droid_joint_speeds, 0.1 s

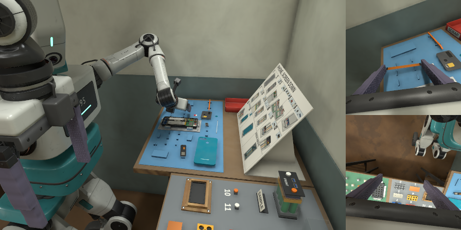R joints 10 134 22 108 -37 101 -152, 292 -330 285, 0 0 -100, 0 100 0, 128. L joints 115 47 -133 123 -109 112 148, 384 428 41, 5 82 -58, 98 -15 -12, 110. Torso joints 247. Base. Camera 522 -582 568, -14 86 -49, 99 14 -3

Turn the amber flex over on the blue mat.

[0.00, 0.00, 0.00, 0.01, 0.00, -0.01, 0.01, 0.00, 0.29, -0.04, -0.08, 0.01, 0.20, 0.01, -1.58, 0.16, 0.004, 0.000, 0.000, 0.00]
